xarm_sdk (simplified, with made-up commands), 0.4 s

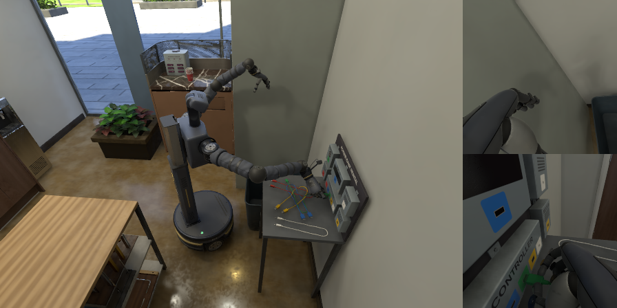R 584 -691 84, 57 -38 -73, -54 -84 2, 5, tips 19 32 107, 19 59 109, 6 45 63, -10 43 56, -22 42 51. L 605 84 449, 0 0 -100, -100 0 0, 96, tips 15 12 123, 21 -106 124, 4 -106 125, -13 -107 122, -28 -104 102. Base. Camera -273 -1276 1142, 32 71 -63, 90 -43 -3
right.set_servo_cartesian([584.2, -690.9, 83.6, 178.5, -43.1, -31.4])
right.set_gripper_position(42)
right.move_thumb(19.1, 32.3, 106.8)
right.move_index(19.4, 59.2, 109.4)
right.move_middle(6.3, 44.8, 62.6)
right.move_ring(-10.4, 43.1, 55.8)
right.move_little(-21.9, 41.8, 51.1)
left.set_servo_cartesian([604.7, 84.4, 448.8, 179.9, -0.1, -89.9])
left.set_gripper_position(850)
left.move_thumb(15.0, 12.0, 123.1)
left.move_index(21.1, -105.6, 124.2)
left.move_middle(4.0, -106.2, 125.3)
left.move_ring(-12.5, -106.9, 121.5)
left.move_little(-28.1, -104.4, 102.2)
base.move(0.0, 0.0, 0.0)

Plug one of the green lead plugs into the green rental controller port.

right.set_servo_cartesian([589.5, -692.7, 88.2, 193.4, -70.9, -44.5])
right.set_gripper_position(0)
right.move_thumb(19.2, 44.2, 99.8)
right.move_index(21.4, 44.2, 100.4)
right.move_middle(6.3, 44.8, 62.5)
right.move_ring(-10.6, 43.5, 55.5)
right.move_little(-21.1, 40.8, 51.9)
left.set_servo_cartesian([604.9, 83.5, 448.8, 180.0, 0.0, -89.9])
